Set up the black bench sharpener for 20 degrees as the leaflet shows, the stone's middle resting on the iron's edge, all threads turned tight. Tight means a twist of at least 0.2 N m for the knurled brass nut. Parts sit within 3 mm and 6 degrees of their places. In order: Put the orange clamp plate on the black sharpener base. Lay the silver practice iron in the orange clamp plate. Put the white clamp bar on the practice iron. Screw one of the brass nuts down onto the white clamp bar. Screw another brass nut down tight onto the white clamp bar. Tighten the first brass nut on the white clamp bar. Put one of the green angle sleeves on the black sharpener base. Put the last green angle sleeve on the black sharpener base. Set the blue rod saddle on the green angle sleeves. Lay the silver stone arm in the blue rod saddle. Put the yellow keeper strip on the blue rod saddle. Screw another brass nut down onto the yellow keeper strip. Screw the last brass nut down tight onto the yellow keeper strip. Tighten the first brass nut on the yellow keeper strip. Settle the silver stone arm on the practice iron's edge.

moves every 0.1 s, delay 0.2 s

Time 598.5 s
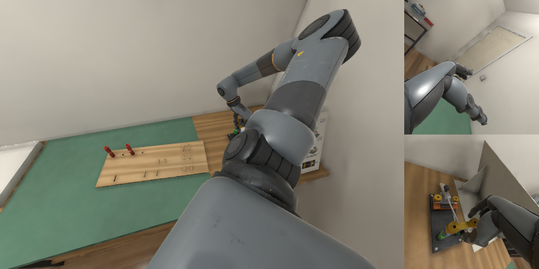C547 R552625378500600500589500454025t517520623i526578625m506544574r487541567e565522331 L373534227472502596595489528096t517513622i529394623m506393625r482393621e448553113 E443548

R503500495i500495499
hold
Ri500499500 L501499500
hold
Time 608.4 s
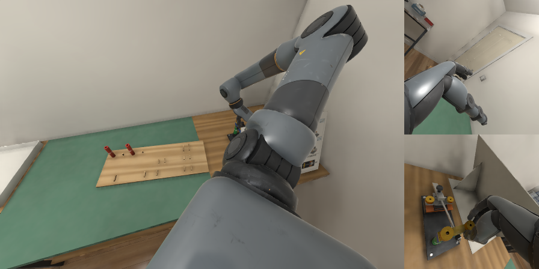C547 R555625375500600500586500449025t517526624i525569624m506568625r487541567e566521331 L373535227472502596595489528096t517513622i529394623m506393625r482393621e449554113 E443548

Rt500499500i500496500m500494500
Rt500507498i500497499m500496498 L500500500
Rt502523492i499491497m500490495r500500498
Rt503532488i499488496m500487493r500500497
Ri499488496
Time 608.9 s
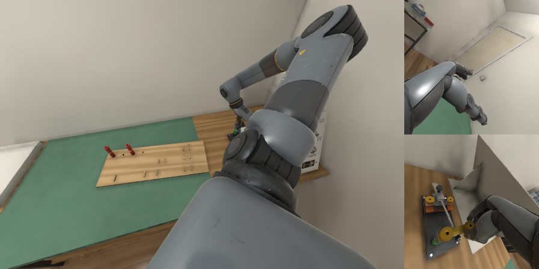C547 R555625375500600500586500449019t517528624i525564624m506562625r487541567e565521331 L373535227472502596595489528096t517513622i529394623m506393625r482393621e449554113 E443548

Ri499487495m500486493r500500497
Rt504530487i499486495r500500497
Rt504531487
Rm500485493r500500497
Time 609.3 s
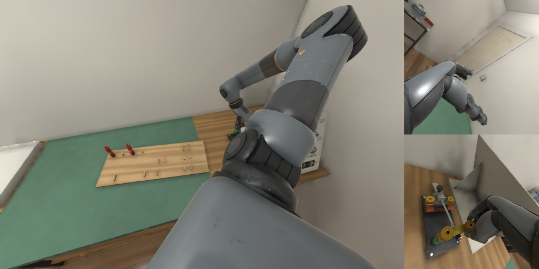C547 R555625375500600500586500449016t517530623i525564624m506562624r487541563e566521331 L373535227472502596595489528096t517513622i529394623m506393625r482393621e449554113 E443548

R500500499500506500500t504532486i499485495
R500500499500516500500t504533486r500500497
R500499500500523500500t505534485i499484495m500484492r500501497
R500500499500525500500t506537482i499483494m500482491
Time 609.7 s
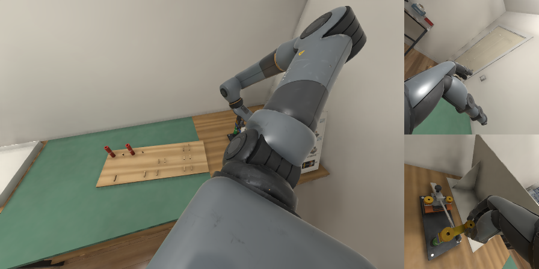C547 R555625375500600500582500443016t516531623i525564624m506562624r487541560e566521331 L373535227472502596595489528096t517513622i529394623m506393625r482393621e449554113 E443548

R500500499500519500500t508538481i499482493m500480490
R500499499500509500500r500501499
hold
hold
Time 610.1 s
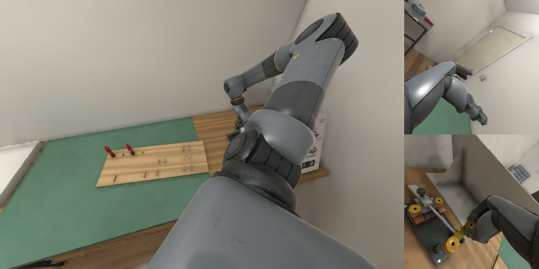C547 R555625375500600500561500421016t514531623i525563624m506563625r487542557e565523332 L373535227472502596595489528096t517513622i529394623m506393625r482393621e449554113 E443548

R500499499500508500500
R500499499500515500500
R500500499500517500500
R500499499500517500500
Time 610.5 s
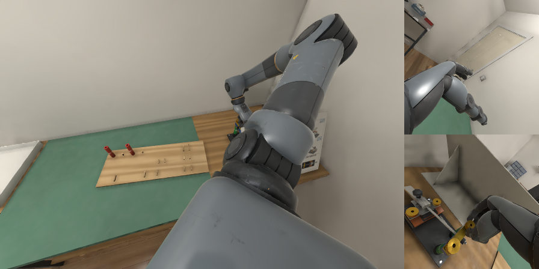C547 R555625375500600500554500416016t514531623i525563624m506562625r486542556e565524333 L373535227472502596595489528096t517513622i529394623m506393625r482393621e449554113 E443548

R500499499500511500500
Rt511538481
R499499499
hold
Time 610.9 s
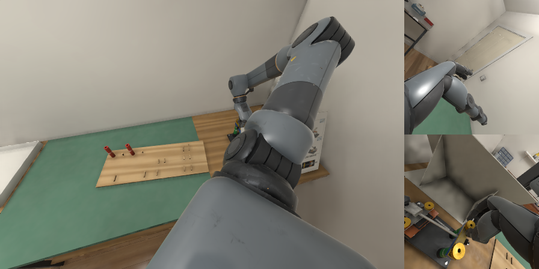C547 R555625375500600500537500407016t513531623i525563624m506563625r486542556e565525333 L373535227472502596595489528096t517513622i529394623m506393625r482393621e449554113 E443548

R499499499500501500500
R500499499500509500500
R500499499500516500500
R500499499500520500500
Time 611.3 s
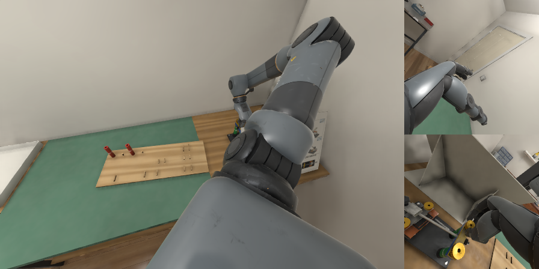C547 R555625375500600500536500407016t515531623i525563624m506562625r486542556e565525333 L373535227472502596595489528096t517513622i529394623m506393625r482393621e449554113 E443548

R500499499500519500500
R500499499500512500500
Rt512539481
R499499499
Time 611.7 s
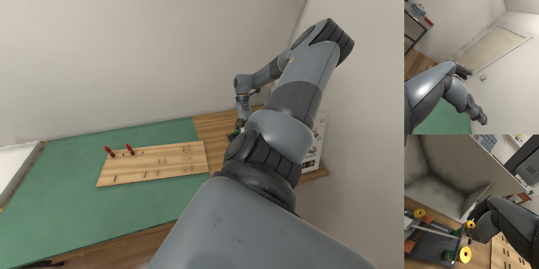C547 R555625375500600500510500401016t514531623i525563624m506563625r486542556e565526334 L373535227472502596595489528096t517513622i529394623m506393625r482393621e449554113 E443548

hold
Rt510530488i499487496m500485493
Rt503511497i500495499m500495498
Rt499500500i500501500m500501500
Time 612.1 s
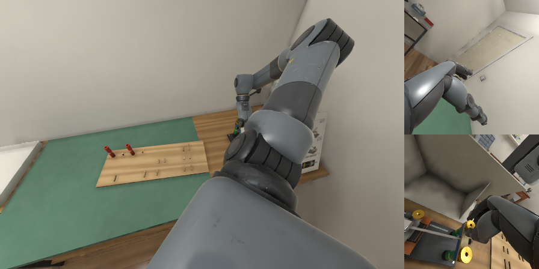C547 R555625375500600500509500400016t514531623i525563624m506562625r486542556e565526334 L373535227472502596595489528096t517513622i529394623m506393625r482393621e449554113 E443548

Rt500499500i500501500m500501500
Rt501499500i500502500m500501500
Rt501499500i500502500m500502500
Rt501494500i501506500m500505500r500499502
Rt502490499i501510500m500508499r500499505
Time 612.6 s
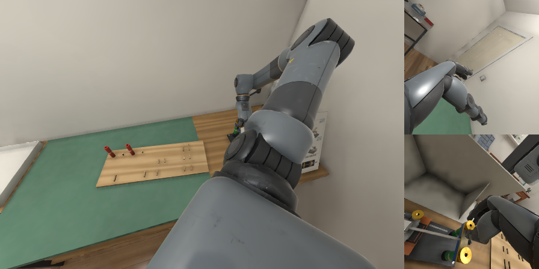C547 R555625375500600500509500400021t513528624i525566624m506564625r486542556e565526334 L373535227472502596595489528096t517513622i529394623m506393625r482393621e449554113 E443548

Rt502493500i501508501m500507500r500499505
Rt502497500i500503500r500499506
Ri500498500r500499505
Rt501501500r500499504
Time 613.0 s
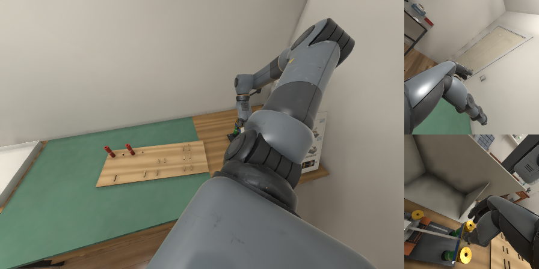C547 R555625375500600500508500400037t515520623i526575625m506571624r487541561e565525334 L373535227472502596595489528096t517513622i529394623m506393625r482393621e449554113 E443548

Rr500500503
hold
hold
R500489502500501500500
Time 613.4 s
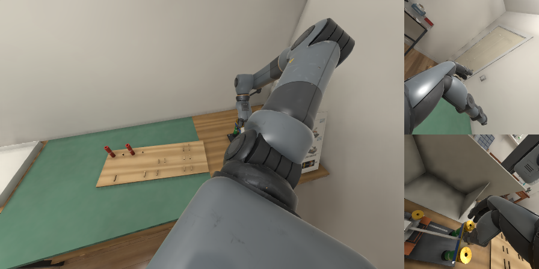C547 R555625375500600500508500400036t517520623i526573625m506573625r487540566e565525334 L373535227472502596595489528096t517513622i529394623m506393625r482393621e449554113 E443548

R499480506500502500500
R495485518500504500500
R492496529500506501500
R492506531500506501500
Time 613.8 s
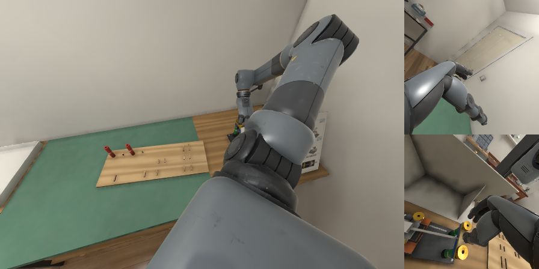C547 R554620377500600500506500400036t517520623i526573625m506573625r487540567e565524333 L373535227472502596595489528096t517513622i529394623m506393625r482393621e449554113 E443548

R493511526500505500500
R496511515
R499510504
R500506499
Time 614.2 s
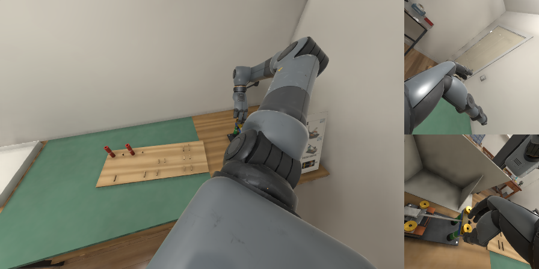C547 R551623389499600499498499400036t517520623i526573625m506573625r487540567e562534339 L373535227472502596595489528096t517513622i529394623m506393625r482393621e449554113 E443548

R500503499
hold
hold
hold
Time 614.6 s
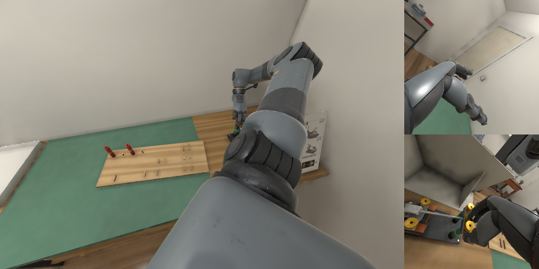C547 R551625390500600500498500400036t517520623i526573625m506573625r487540567e561537341 L373535227472502596595489528096t517513622i529394623m506393625r482393621e449554113 E443548

hold
hold
R500500500
Rt500502500i500498500m500497500
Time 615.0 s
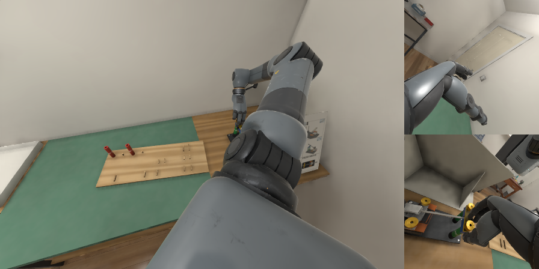C547 R551625389500600500498500400036t517520623i526573625m506573625r487540567e561537340 L373535227472502596595489528096t517513622i529394623m506393625r482393621e449554113 E443548

Rt500505500i500495500m500494500
hold
Rt500504500i500495500m500494500
Rt500504500i500495500m500494500
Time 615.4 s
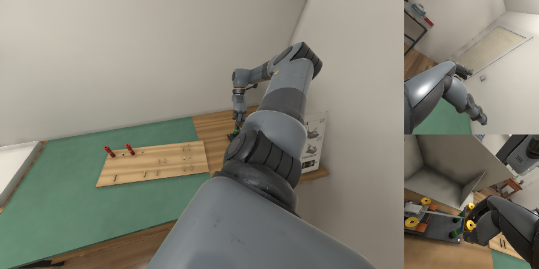C547 R551625389500600500498500400030t517523623i526570625m506569625r487540567e561537340 L373535227472502596595489528096t517513622i529394623m506393625r482393621e449554113 E443548

Ri500495500m500494500
Rt500504500i500495500m500494499
Rt500499500i500499500m500499499
Rt501514496i499493497m500493496r500500498
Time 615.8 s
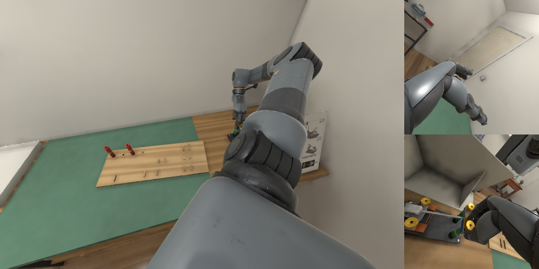C547 R551625389500600500498500400021t517527624i525565625m506562625r487540567e561537341 L373535227472502596595489528096t517513622i529394623m506393625r482393621e449554113 E443548

Rt503529489i499485494m500486493r500500497
Rt505539482i498480492m500481490
Rt505536483m500483491r500500497
Rt506536483i498479492m500483491r500500497
Rm500483492
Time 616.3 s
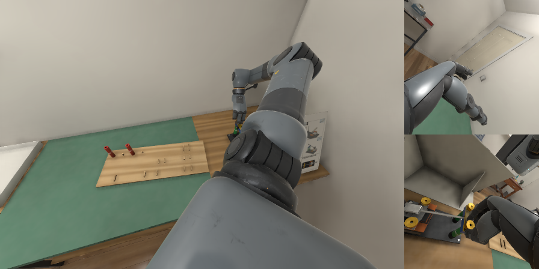C547 R551625389500600500498500400016t516530622i525564624m506560624r487541564e561537340 L373535227472502596595489528096t517513622i529394623m506393625r482393621e449554113 E443548

Rr500500497
Rt504527489i499484494m500487494
Rt501510497i500494498m500496498r500500501
Rt500499500i500501500m500501500
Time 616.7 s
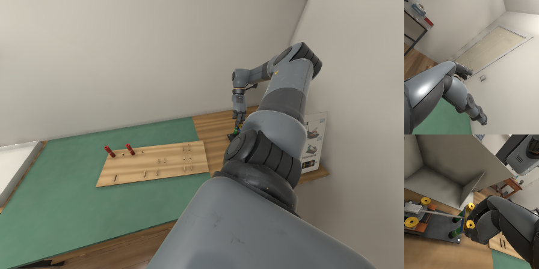C547 R551625389500600500498500400016t516530623i525564624m506560624r487541560e561537340 L373535227472502596595489528096t517513622i529394623m506393625r482393621e449554113 E443548

Rt500499500i500501500m500501500
Rt500499500i500502500m500501500
Rt500499500i500502500m500502500
Rt500495500i501506500m500507500r500500501
Rt501492500i501507500m500511500r500500503
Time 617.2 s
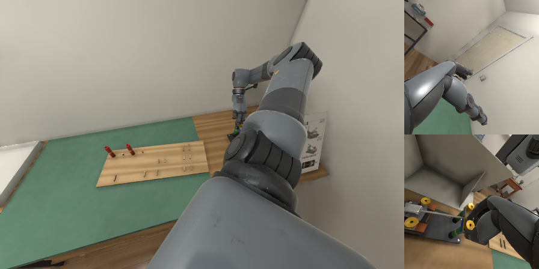C547 R551625389500600500498500400021t516527623i525567624m506563624r487541562e561537341 L373535227472502596595489528096t517513622i529394623m506393625r482393621e449554113 E443548

Rt501494500i500505500m500510500r500500503
Rm500505500r500500503
Rm500501500
Rt500500501
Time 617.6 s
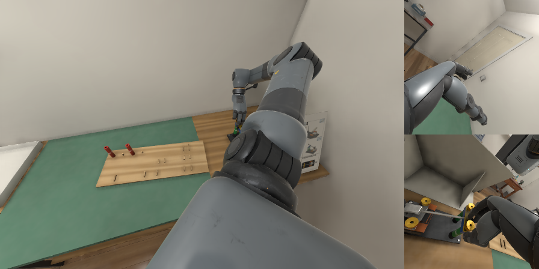C547 R551625390500600500498500400036t517521623i526573625m506573624r487540565e561537341 L373535227472502596595489528096t517513622i529394623m506393625r482393621e449554113 E443548

Rr500500501
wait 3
R501499500
R501499500500500499500
hold
hold
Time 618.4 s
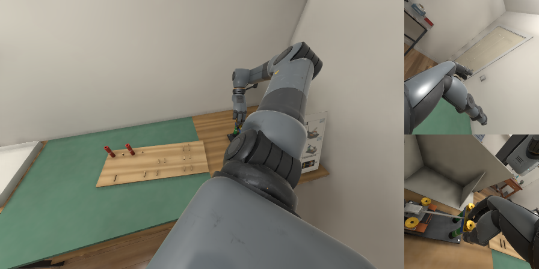C547 R551625390500600500498500400036t517521624i526573625m506573624r487540567e561537340 L373535227472502596595489528096t517513622i529394623m506393625r482393621e449554113 E443548

Rt500503500i500498500m500498500
Rt500506500i500496500m500496500
Ri500496500m500496500
Rt500505500i500496500m500496500
Rt500504500i500496500m500496500
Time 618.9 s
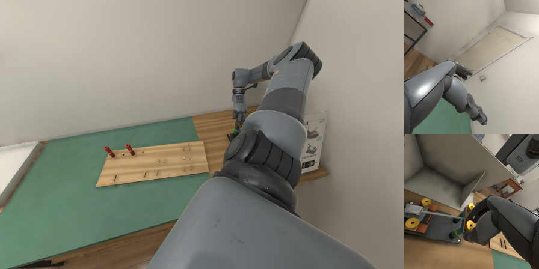C547 R551625390500600500498500400030t517524624i526571625m506571624r487540567e561537340 L373535227472502596595489528096t517513622i529394623m506393625r482393621e449554113 E443548

Rt500504500i500496500m500496500
Rt500500499i500496500m500496500
Ri500495500m500496500
Rt500499500i500501500m500496500
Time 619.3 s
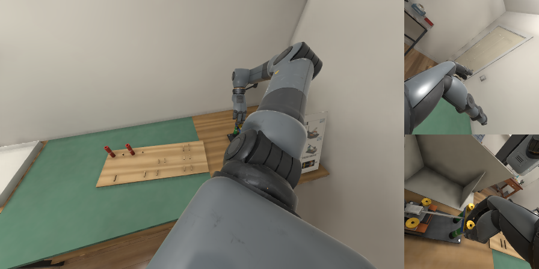C547 R551625390500600500498500400022t517528624i525566625m506566624r487540567e561537340 L373535227472502596595489528096t517513622i529394623m506393625r482393621e449554113 E443548

Rt501508498i500497499m500498499
Rt502524493i499490497m500492496r500500498
Rt503530489i499486496m500489495r500500497
Rm500488495
Rt504527490i499486495r500500497
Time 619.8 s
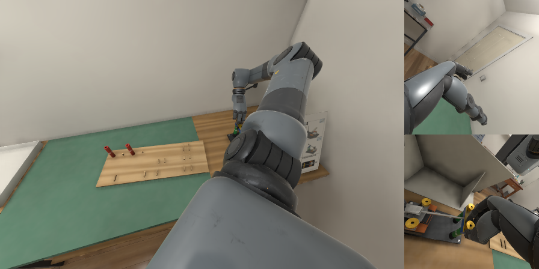C547 R551625390500600500498500400019t517529623i525565624m506564624r487540566e561537341 L373535227472502596595489528096t517513622i529394623m506393625r482393621e449554113 E443548

Rr500500497
Rm500488495
Rr500500497
R500500500500502500500
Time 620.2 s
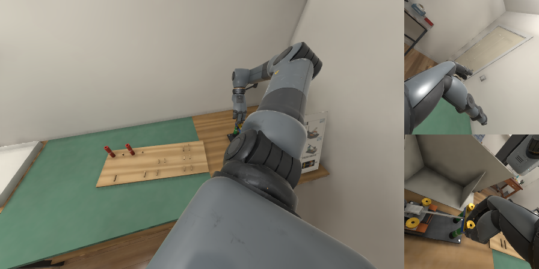C547 R551625390500600500498500400017t516530623i525564624m506563624r487541562e561537340 L373535227472502596595489528096t517513622i529394623m506393625r482393621e449554113 E443548

R500500500500511500500
R500499500500520500500t505527490r500501498
R500499499500525500500t506531487i499484495m500486494r500501498
R500500499501524500500t508534485i499482494m500484493r500501498
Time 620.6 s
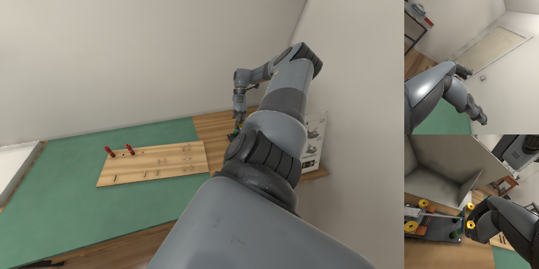C547 R551625390501600500487500401017t515530623i525564624m506563624r487541559e561537340 L373535227472502596595489528096t517513622i529394623m506393625r482393621e449554113 E443548

R500499500500514500500t509538482i498480493m500483492r500501498
R500499500500505500500r500501499
hold
Ri498481492
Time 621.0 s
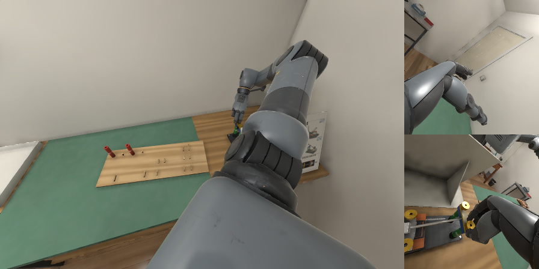C547 R551625390501600500461500408016t514531623i525564625m506563624r487542557e562536339 L373535227472502596595489528096t517513622i529394623m506393625r482393621e449554113 E443548

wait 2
R499499500
hold
R498499500
hold
Rt510538482
hold
R499499500500506501500
R499499499500516500500
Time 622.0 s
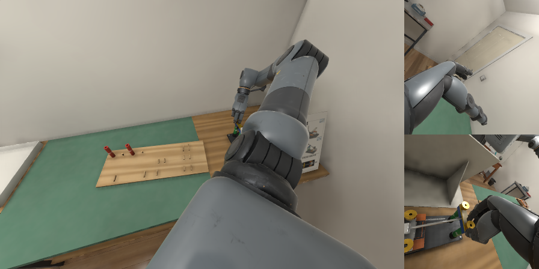C547 R551625390501600500460500408016t515531623i525564624m506563624r486542557e562536339 L373535227472502596595489528096t517513622i529394623m506393625r482393621e448554113 E443548

R499499499500523500500
R499499499500525500500
R499499499500520500500
R499499500500510500500
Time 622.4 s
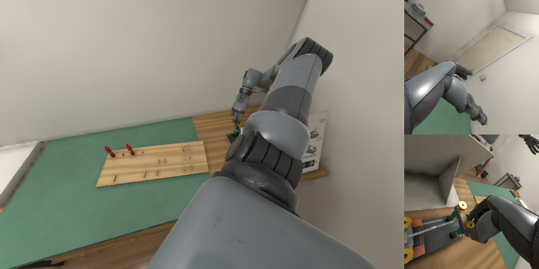C547 R551625389500600500443500418016t517531623i525564624m506563624r486542557e563534338 L373535227472502596595489528096t517513622i529394623m506393625r482393621e448554113 E443548

hold
hold
R499499500500507500500
R499499500501513500500
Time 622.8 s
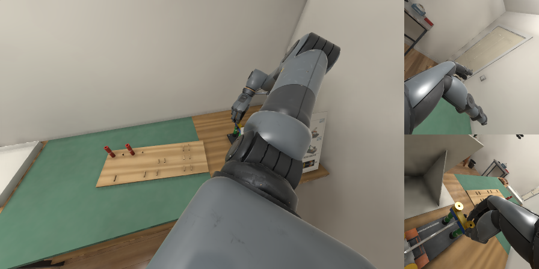C547 R551625389501600500429500430016t516531623i525563624m506563624r486542557e564531337 L373535227472502596595489528096t517513622i529394623m506393625r482393621e448554113 E443548

R499499500501516500500
R499499500500515500500
R499499500500510500500
hold
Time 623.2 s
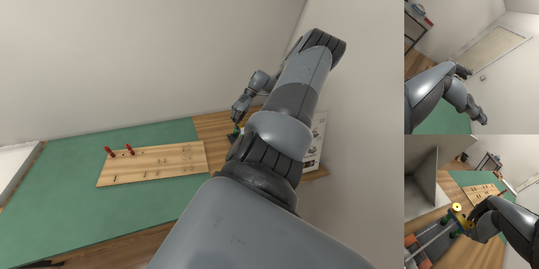C547 R551625389501600500419501442016t516531623i525563624m506563624r486542557e565529335 L373535227472502596595489528096t517513622i529394623m506393625r482393621e448554113 E443548

hold
R498499500500509501500
R499499500500516501500
R499499500500512500500
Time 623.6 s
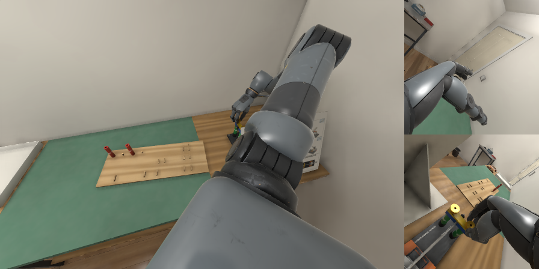C547 R551625389501600500414501449016t515531623i525563624m506563624r486542557e565527334 L373535227472502596595489528096t517513622i529394623m506393625r482393621e448554113 E443548

hold
Rt512538481
hold
R499499500500502500500e503500497
